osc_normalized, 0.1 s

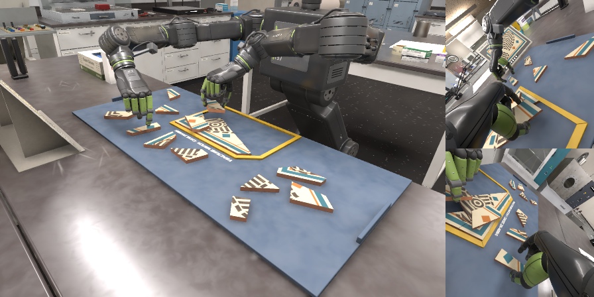R 624 -76 51, 0 2 -100, 4 100 2, 24, tips 15 20 124, 15 75 126, 6 43 74, -10 40 66, -22 39 59. L 408 -26 62, 18 -5 -98, -91 36 -19, 26, tips 15 -19 124, 15 -75 125, 7 -45 62, -10 -43 56, -22 -41 51. Base. Camera 951 663 399, -56 -66 -49, -77 63 2

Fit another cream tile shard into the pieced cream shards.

[0.000, 0.000, 0.000, 0.000, 0.000, 0.000, 0.49, 0.000, 0.000, 0.000, 0.000, 0.000, 0.000, 0.000, 0.000, 0.000, 0.000, 0.000, 0.000, 0.000, 0.000, 0.000, -0.011, -0.020, -0.037, 0.000, -0.001, -0.015, 0.77, 0.000, 0.000, 0.000, 0.000, 0.000, 0.000, 0.000, 0.000, 0.000, 0.000, 0.000, 0.000, 0.000, 0.000, 0.000, 0.000, 0.000, 0.000]
